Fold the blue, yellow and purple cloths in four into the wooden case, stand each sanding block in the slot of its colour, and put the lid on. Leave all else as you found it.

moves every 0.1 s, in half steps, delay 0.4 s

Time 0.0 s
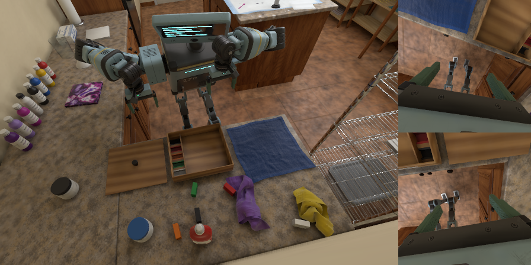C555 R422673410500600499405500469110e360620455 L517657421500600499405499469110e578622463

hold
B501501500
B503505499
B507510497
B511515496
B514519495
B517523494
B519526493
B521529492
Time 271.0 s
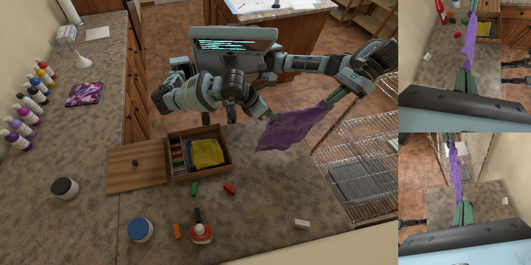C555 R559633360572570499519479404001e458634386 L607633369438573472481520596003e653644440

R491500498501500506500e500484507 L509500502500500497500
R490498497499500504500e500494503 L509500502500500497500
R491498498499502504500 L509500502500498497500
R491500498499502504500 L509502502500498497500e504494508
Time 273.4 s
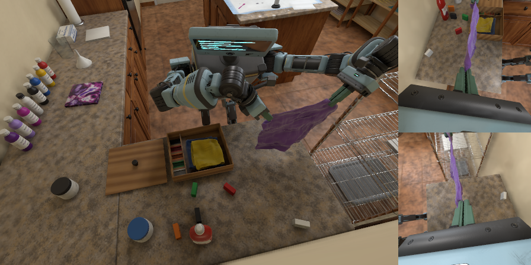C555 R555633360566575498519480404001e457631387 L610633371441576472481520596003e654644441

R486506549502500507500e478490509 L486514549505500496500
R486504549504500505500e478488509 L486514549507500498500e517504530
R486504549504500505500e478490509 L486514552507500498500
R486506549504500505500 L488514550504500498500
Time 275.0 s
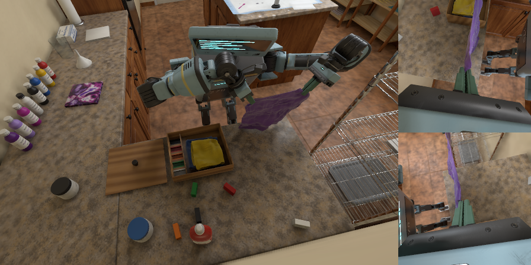C555 R547645388555584502519489402001e445630390 L602649400448583481480510598003e665652459

R508528456498502503500e515508494 L509528454501498496500
R508530456498502506500e514506495 L509530457501500496500
R507530458e516512492 L508530459501500496500
R507532458499500504500e519512491 L509530457501498496500
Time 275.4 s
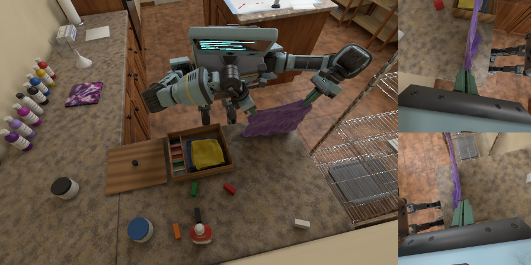C555 R549652379552585502520490402001e448634388 L604656390451585481481511598003e664653455

R507532458498500506500 L509532457499498494500
R508532459498502506500 L508532459499500494500
R507532460499502504500 L508532459502500494500
R505532459499500504500 L510532460502498494500
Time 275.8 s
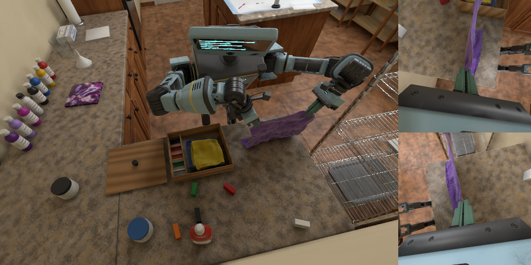C555 R550658369549587501519490402001e452636386 L606662380454587482481510598003e662654449

R505534459498500506500 L508532459499500494500
R508534459498502506500 L508532459499500494500
R509534462498502506500 L509532462502498494500
R507534460498500506500 L509534462502498494500
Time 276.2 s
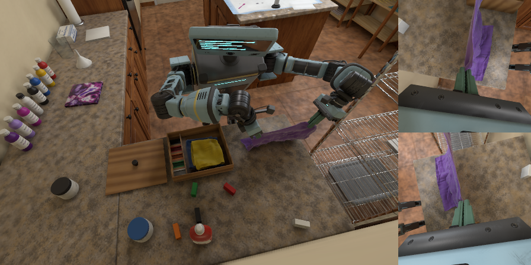C555 R552665360546589500519490402001e456639384 L608669371458589483481510598003e659656444

R507534460498500506500 L509536462500500493500
R506536462498502506500e526508499 L509536462500500493500e481502479
R506536462498502506500 L509534462499498494500e484500481
R506534462498502506500 L509534462499498494500
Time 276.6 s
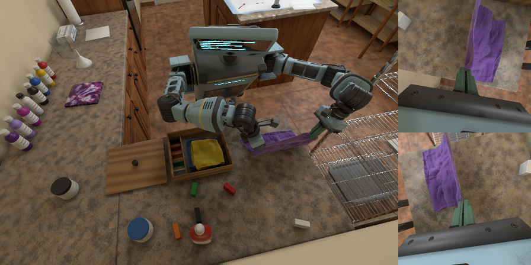C555 R554673351542591499519490402001e462643383 L610677362461591483480510598003e655658438

R505534464498500506500 L507536463502500494500
R504530471499500504500 L505530469502500494500
R504520478 L503520480
R501510488499502502500 L503508490
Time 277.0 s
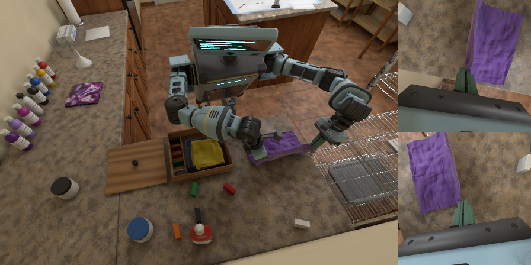C555 R556682341537593497519490402001e471646382 L612686353466593483480510597003e650659432

hold
L502500501
hold
hold
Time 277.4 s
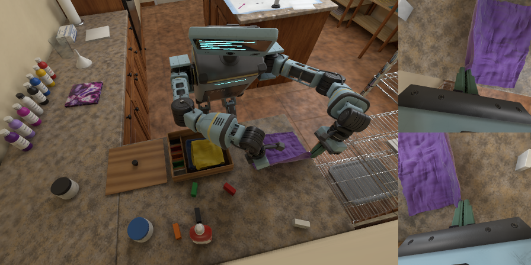C555 R557686336535594497519490402001e475649382 L613690348468594484481510598003e647661428

hold
R498500509497500500500 L500500507498502496500
R497500520494502501500 L496500515496506495500
R495502531490504503500 L493500522496510495500
R493504540490504503500 L493502527495512494500
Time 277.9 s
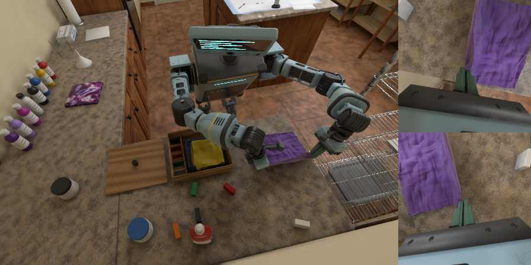C555 R557686336535594497519489402001e475649382 L613691348468594484481510598003e647661428

R492504544490506503500e465478504 L493504530493512492500
R491504546489506504500e471474506 L493504530496512492500
R492504544488504503500 L493504530496514492500
R493508542489504502500 L491506528493514492500
